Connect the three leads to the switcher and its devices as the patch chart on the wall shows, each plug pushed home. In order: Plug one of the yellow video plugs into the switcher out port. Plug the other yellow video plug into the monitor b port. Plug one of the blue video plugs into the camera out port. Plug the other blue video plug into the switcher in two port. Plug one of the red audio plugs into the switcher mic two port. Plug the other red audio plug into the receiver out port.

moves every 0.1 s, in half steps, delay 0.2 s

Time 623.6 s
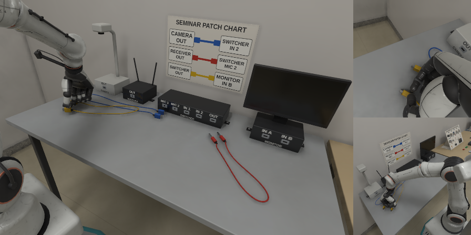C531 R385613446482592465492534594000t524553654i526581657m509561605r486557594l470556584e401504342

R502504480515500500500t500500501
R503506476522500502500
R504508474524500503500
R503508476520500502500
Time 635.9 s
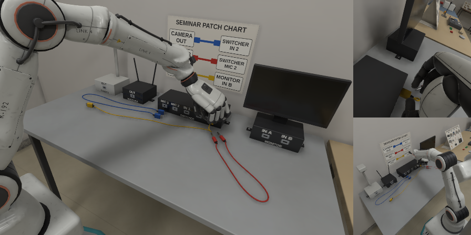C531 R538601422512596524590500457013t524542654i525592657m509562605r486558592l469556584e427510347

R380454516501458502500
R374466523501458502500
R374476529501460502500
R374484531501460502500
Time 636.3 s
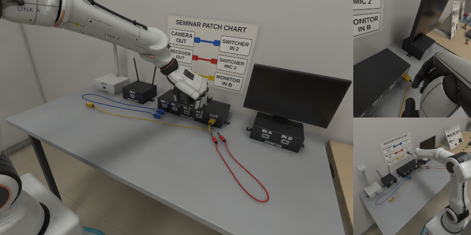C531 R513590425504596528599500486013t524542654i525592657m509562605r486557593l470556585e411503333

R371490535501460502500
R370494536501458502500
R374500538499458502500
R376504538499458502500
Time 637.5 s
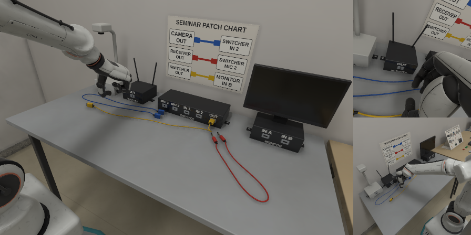C531 R428596450485597517568497574013t524542654i525592657m509562605r486557593l470556585e399502315

R406552528496464501500
R435542520498474501500
R466526509499486504500
R489508503
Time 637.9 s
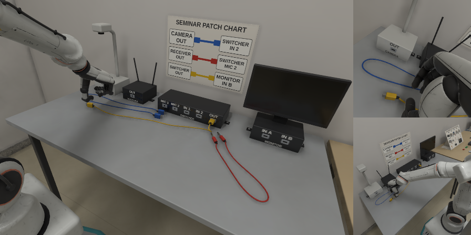C531 R411605455483598510549499587013t524542654i525592657m509562605r486557593l470556585e400502323

R498500499
hold
R500502500499498502500t500502500i500497499
R496504505495488503500t500508500i501491499
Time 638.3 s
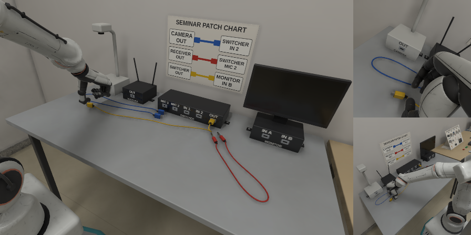C531 R409606456482598510548500588013t524542654i525592657m509562605r486557593l470556585e401502324

R490508512490478505500t501500500i500499499
R487508515488472507500t500502499i500498499m500500499r500501499l500500498
R487510515488474507500t500501500i500496500m500500501r499500500l500499500
R492510512481484509500i500496501l500499500
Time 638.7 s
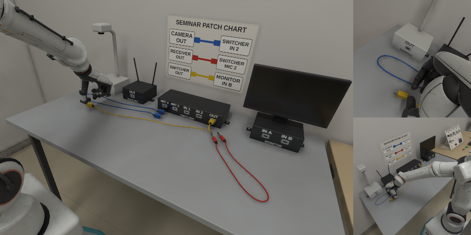C531 R407608457478598500535507593009t525545654i525588656m509562605r486557593l470556584e402502331

R500514508469494512500t500503501i500496501m500500501r500500501l500500501
R503514505469500512500t500504500i500496500
R503512505474500509500
R503508503484500506500t500504500
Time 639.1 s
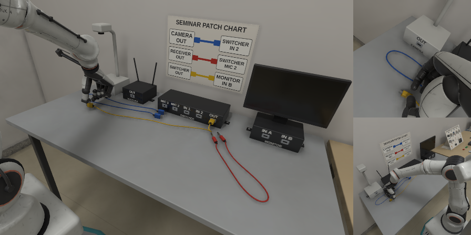C531 R405611458471593478527530592001t524550655i525582657m509561605r486557594l470555585e404505344

R501506502t500501499i500497498m500501499r500500499l501500499
R501504498t500501500i500499500m500501500r499500500l501500500
R500504494502500499500i500498499
R499502489505500497500t501503499i501496499m500500498r500500498l500500498
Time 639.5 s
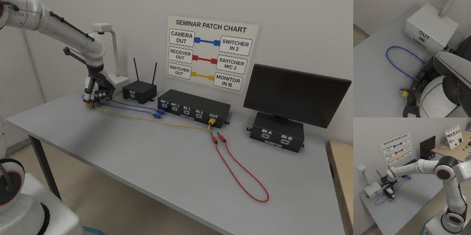C531 R405613459469591474526535590000t524552654i526580656m509562605r486557593l470555584e405506349

R497502482509500497500t501505498i502493497m499500495r500500496l501500496
R494504477516500496500t500504499r500500496
R493508475523500494500t499499502i499503501m500500503r500500502l500500502
R493512475523500494500t498498502i498505502m500500503r500500503l500500503
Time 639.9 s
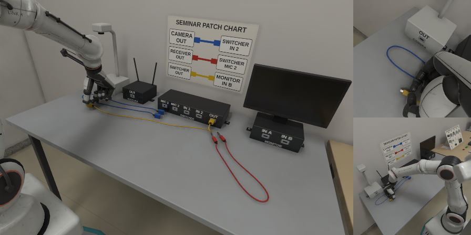C531 R405613456472594482527525593000t525554653i527577654m508562600r486557590l470555581e404505343

R492512477518500495500t499499502i498506503m500500503
R496506486511500497500t499500501m500500502r500500501
Ri499503503
Rt500501500
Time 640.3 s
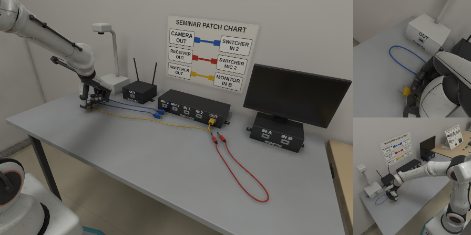C531 R404614454475597493527514595000t524552655i526581656m509562604r486557593l470555584e402503333

Ri499502502
R501504498501500498500t501498499i499506502m499500500
R501502498514498496500t500493499i498510502
R498500499529498492500i498512502
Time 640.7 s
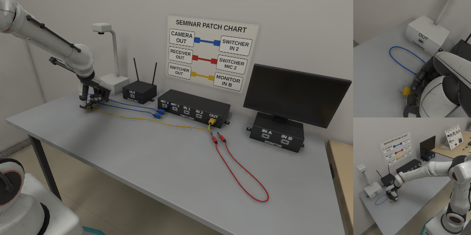C531 R404614454476597494527513595000t524552655i526581656m509562605r486557593l470555584e402503333

R500498500532498491500t500496500i498510502
R503500503511498497500i500504500
R505500510488500505500i501497499
R505504512466500511500i501495498
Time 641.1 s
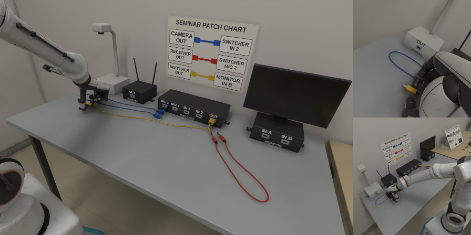C531 R404614455480598509525496597010t524546655i524593658m508562605r486557593l470555584e401502328

R504504507455500512500i501495499
R503502497468500509500
R499502489489500503500i499498500m501501500
R496506484512500495500
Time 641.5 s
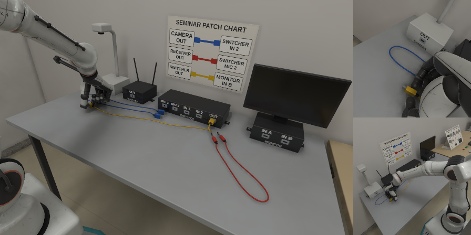C531 R405615455473595485525522594008t524546655i526588657m508561605r486557594l470555584e403504340

R494510486529500492500
R496510486534498491500m500500501
R500508492527498493500
R502506494516498496500
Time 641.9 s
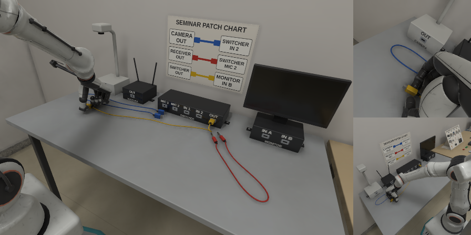C531 R404617454477597499525507597007t524546655i525587657m509562605r486557594l470555584e402502332

hold
hold
R501500498498502499500
R504480501500508500500t500504500i501495500
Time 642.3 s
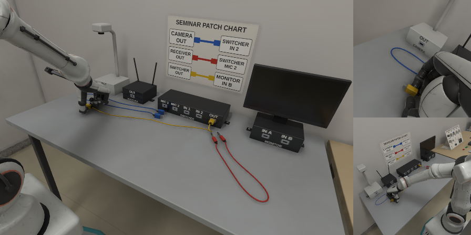C531 R404617454479598506524499597007t525546654i525587656m509562605r486557594l470555584e402502330

R505458506498512501500
R505462510482510505500t500504500i501495500
R507484512464504510500t500503500i500497500
R505500510456500514500
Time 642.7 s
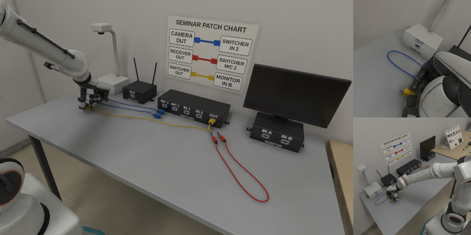C531 R404611455478597502531505595001t525550654i526582657m509562605r486557594l470555584e401502329

R504502507458498515500t500501499i500497499m500500499r500501499
R503504503472498508500t500501500i500499500m499500500r500501500
R502506501i500498499m500501500
R499506498t500503499i500496498m500500497r500500498l500501498
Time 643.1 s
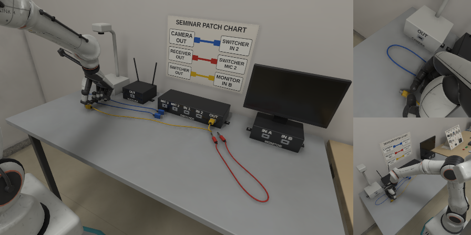C531 R405612455469592475529534590000t525552654i526580657m509561605r486557593l470555584e404505344

R497504495t500501500i500501500m500500501r500500501l500500501
R497504489504500499500t500500501i500501501l500500501
R496504484509500498500
R494506479516500494500
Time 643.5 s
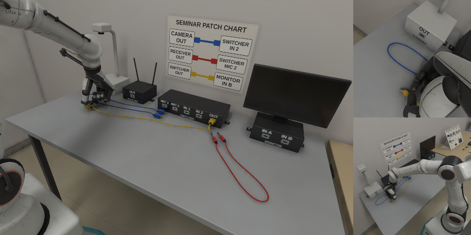C531 R405613454470592476529533590000t525554653i526580656m509561605r486557594l469556585e404505344

R493508475523500492500t499498502
R491512474523500492500
R494512477518502495500t499500501
R496506486t500501500
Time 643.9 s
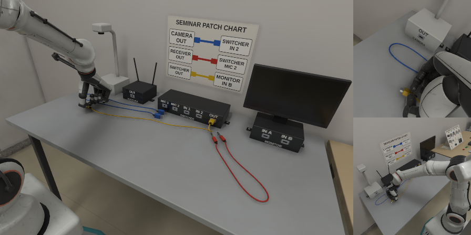C531 R403614451474596489530519594000t524551656i526580656m509561606r486557594l469556585e402503333

R500502494502500499500t500501500i499502501
Rt500501499
Ri499502501
hold
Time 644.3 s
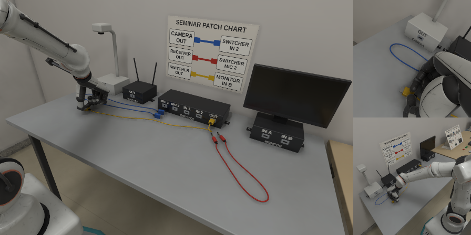C531 R403614450475597494530514594000t524552655i526580656m509561606r486557594l469556585e401502330

hold
Ri499502502
R499502498504500499500t500497500i499506502m499500500
R499500498525498493500t501494500i499510502
R500498500537498488500i499511502
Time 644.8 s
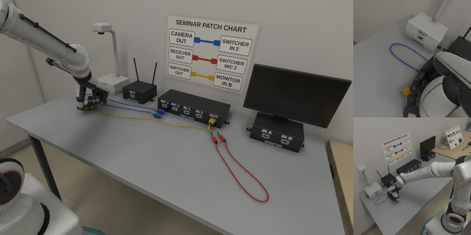C531 R403614450476597495530513594000t524552655i526580656m509562606r486557594l469556585e401502329

R503498503521500494500i498509501
R503502509495500503500t500499500i500502500
R505504512467500511500i501497499
R506504508454500515500i501496499
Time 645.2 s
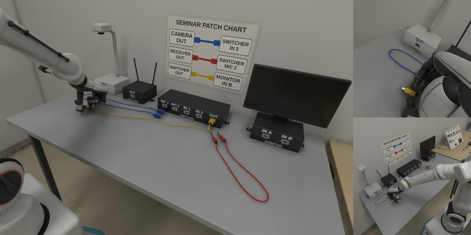C531 R404614451480598509530497595009t525546655i525592658m508562606r486557594l469556585e401502325

R502502499466500511500
R497502489
R496504484511500497500i499499500m501500500
R496510484528500492500
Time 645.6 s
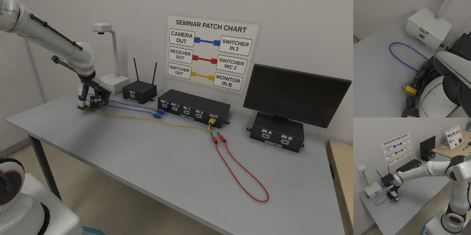C531 R403615451472595485529523593008t525546655i526589657m508561606r486557594l469556585e402503336

R497512489532498491500
R498510493528496492500
R499508496516498494500i500499500
R499504496
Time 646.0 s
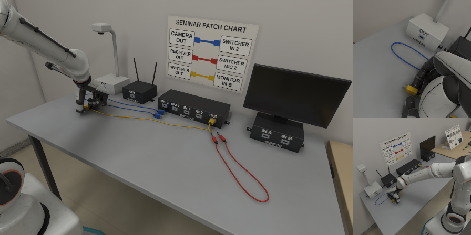C531 R403617450477597501529505596007t525546655i525588656m509561605r486557594l469556585e401502327

hold
R501504498500500500500
Rt499499500
hold
R501502498t499501500i500497500
R499492502t500504500i501495500
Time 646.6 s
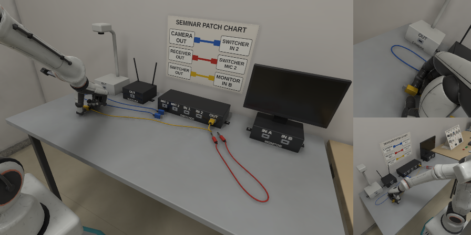C531 R403617450479598506528500596006t525546654i525587656m509561605r486557594l469556585e401502325

R498482508500502500500
R500482508t500504500i500495500
Ri500495500
Rt500503500i500495500
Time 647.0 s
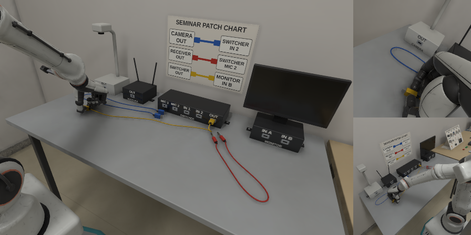C531 R403615451480598506529500596000t524550654i526582657m509561605r486557594l469556585e401502325

Rt500500499i500499498m500501500r500500499l501500499
R504498499500510500500t501502498i501497497m500501497r500500496l501500497
R506496500500522500500t501504497i501496496m500499495l501501496
R508496502500526500500i501496498m500500495r500500496l501501496
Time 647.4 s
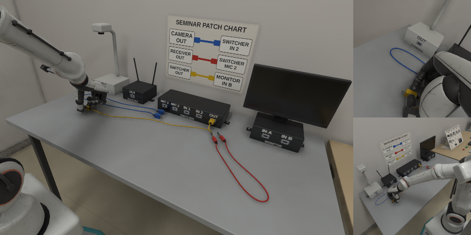C531 R403615451480598507534500594000t525551654i526580656m509562604r486557592l470556583e401502325

R508496502500526500500t500505499i500495499m500500495r500500496l501501496
R510498503500528500500m500500495r500500496
R510498503500530500500m500500496r500501496l500501497
R511500503500534500500t501506498i501494498m500500496r500501496l500501497
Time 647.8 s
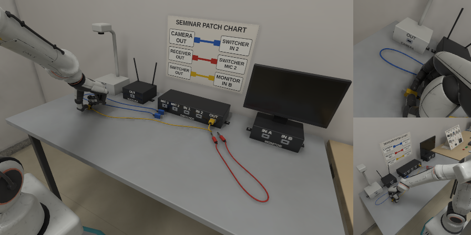C531 R405614452481598511553501585000t524551654i526580656m509562597r486557587l470557578e400502324

R511498503501536498500m500500496r500501496l500501497
R511498505499536498500m500500496r499501496l500501497
R511500505499534498500m500501496r499501497l500501497
R511504503499534498500
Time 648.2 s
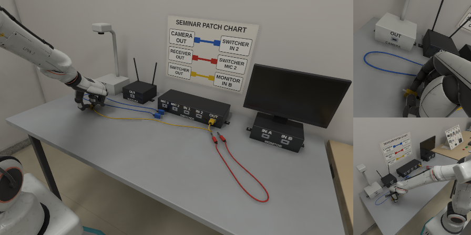C531 R408614454484597515571501570000t524551654i526579657m509562592r486558582l470558575e400502327

R508502502501524498500m500502498r500502498
R504500501500510500500
hold
hold
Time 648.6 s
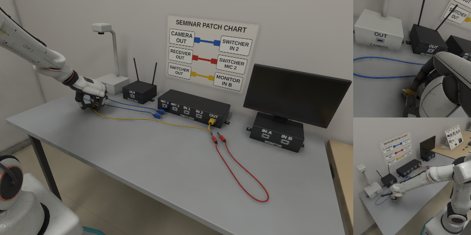C531 R409615455487598518582500557000t524551654i526579657m509564589r486560580l469559573e399502330

hold
hold
R501500498
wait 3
Rt501504498i501497498
Rt500501500i500499500
Rt500499500i500501500
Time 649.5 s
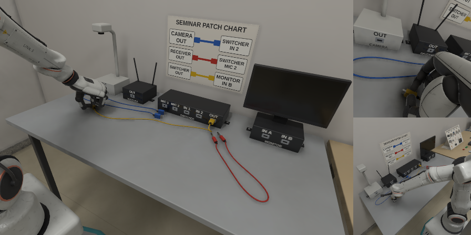C531 R409615455487598518582500557000t524551654i526580657m509564589r486560580l469559573e399502331

Rt500498500i500501500
Rt500498500i500502500
Rt500497500i499503500
Rt500495500i499506500m500499505r500499502l500499502
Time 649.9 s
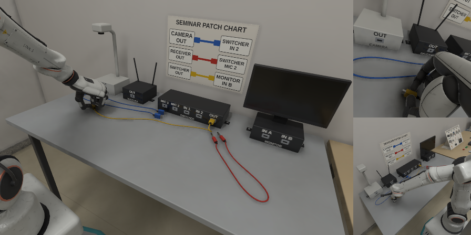C531 R409615455487598518582500557003t524549655i526581657m509564589r486560580l469559573e399502331

Rt500497500m500499508r500499505l501496504
Rt501500500m500499508r500496507l501497507
Rt500501500m499500509r500498509l500499504
Rt500501500i500500499m499499507l500500503
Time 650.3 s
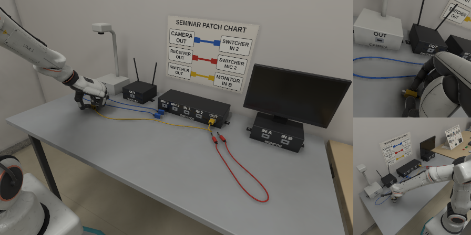C531 R409615455487598518582500557008t524545655i525587657m509563596r486558585l470556577e399502331

Rm500499505r500501505l501500502
Rm500500503r500500503l501500502
Rm500500502r500500503l501500502
Rl500500503
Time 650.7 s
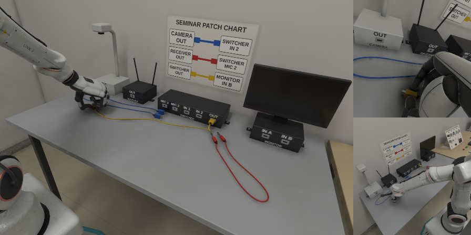C531 R409615455487598518582500557007t524546655i525588656m509561604r486557593l470556581e399502331

Rm500500501
Rl500500502
R501496496503498497500t500504500i500496500
R500492492508492488500t500505500i500495500
R500488487515486479500i501495500
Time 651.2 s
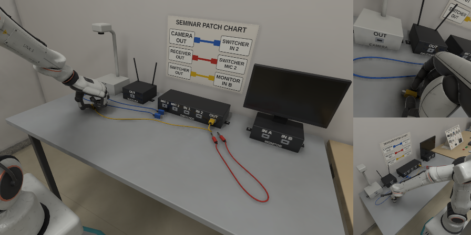C531 R409615454488598518582499558006t524547655i525587656m509561605r486557594l470556584e399502330

R498486487517484478500t500503500i501496500
R497490489519488477500t500499500i500499500
R497496491520494475500t500501499i500497499m500501499r500500498l501500499
R495500494519498477500t500501500i500499500m500501501r499500500l500500501
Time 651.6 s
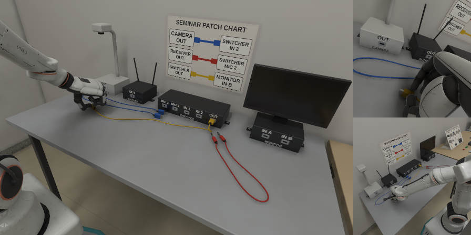C531 R410612453502596529574479564000t524552655i526582657m509561605r486557594l470556584e400502324

R497502497512498487500t500502499i500497499m500501500r500500499l501500500
R498506499505500497500t500500501i500499500m500500501r500500501l500500501
R502508501t500501500r500500499
R506506502499500502500r500500501
